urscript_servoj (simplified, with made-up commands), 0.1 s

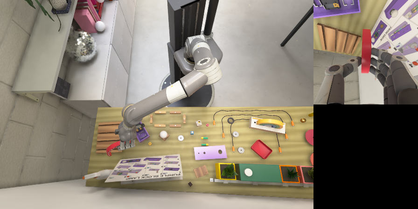R joints 14 52 -71 89 -100 -54 95, 420 -643 234, 17 -51 -84, 98 5 17, 19, tips 0 -21 175, 30 20 178, 0 20 178, -30 21 178. Torso joints 681. Base. Camera 669 -402 1230, -36 3 -93, 38 92 -12
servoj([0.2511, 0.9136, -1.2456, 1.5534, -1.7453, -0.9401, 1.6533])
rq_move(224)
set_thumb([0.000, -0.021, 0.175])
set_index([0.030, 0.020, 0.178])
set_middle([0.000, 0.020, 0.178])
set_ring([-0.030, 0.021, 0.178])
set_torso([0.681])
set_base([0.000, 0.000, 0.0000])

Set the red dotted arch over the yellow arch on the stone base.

servoj([0.1104, 0.7959, -1.2677, 1.7261, -1.7310, -0.8833, 1.4157])
rq_move(249)
set_thumb([0.000, 0.007, 0.161])
set_index([0.030, 0.004, 0.172])
set_middle([0.000, 0.004, 0.172])
set_ring([-0.030, 0.004, 0.172])
set_base([0.000, 0.000, 0.0005])
